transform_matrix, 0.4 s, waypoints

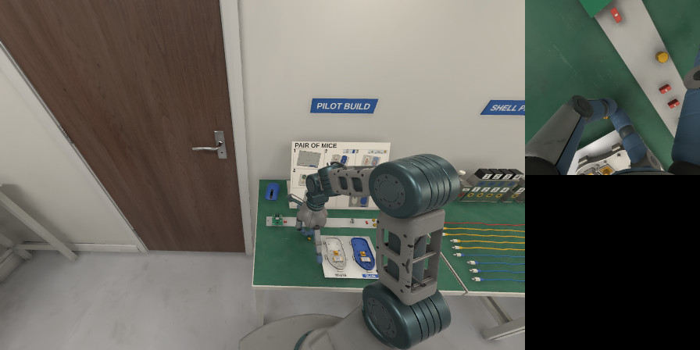R 450 -94 29, 0 0 -100, 0 -100 0, 0, tips 0 -6 158, 122 0 140, 0 10 158, -121 0 141. Base. Camera 24 150 708, 76 -11 -64, -15 -99 0
matrix: 1.000 0.002 0.000 0.450 0.002 -1.000 0.005 -0.094 0.000 -0.005 -1.000 0.029; gripper: 0.000; thumb: 0.000 -0.006 0.158; index: 0.122 0.000 0.140; middle: 0.000 0.010 0.158; ring: -0.121 0.000 0.141
base: 0.000 0.000 0.000

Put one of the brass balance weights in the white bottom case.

matrix: 1.000 0.002 0.001 0.448 0.002 -1.000 0.005 -0.095 0.001 -0.005 -1.000 0.051; gripper: 0.021; thumb: 0.000 -0.020 0.157; index: 0.124 0.000 0.138; middle: 0.000 0.020 0.157; ring: -0.124 0.000 0.138
